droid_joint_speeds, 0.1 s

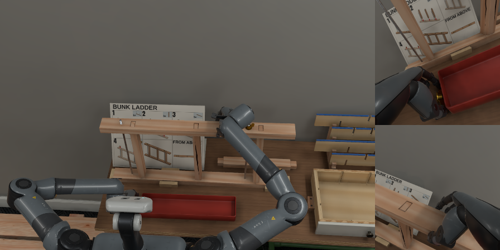R joints 77 82 -53 105 91 -65 53, 639 -222 352, 0 35 -94, 100 -2 -1, 32, tips 16 15 124, 27 81 125, 6 45 64, -14 43 57. L joints 75 71 -92 123 -140 56 -77, 474 121 16, 1 -21 -98, -99 -17 3, 26, tips 17 -18 124, 26 -76 125, 6 -44 75, -13 -40 66. Torso joints 529. Base. Camera -588 -267 1692, 68 9 -73, 8 -100 -5

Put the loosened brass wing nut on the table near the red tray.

[0.00, 0.00, 0.00, 0.00, 0.00, 0.00, 0.00, 0.83, 0.000, 0.000, 0.000, 0.000, 0.000, 0.000, 0.000, 0.000, 0.000, 0.000, 0.000, 0.000, 0.00, 0.00, 0.00, 0.00, 0.00, 0.00, 0.00, 0.80, 0.000, 0.000, 0.000, 0.000, 0.000, 0.000, 0.000, 0.000, 0.000, 0.000, 0.000, 0.000, 0.000, 0.000, 0.000, 0.00]
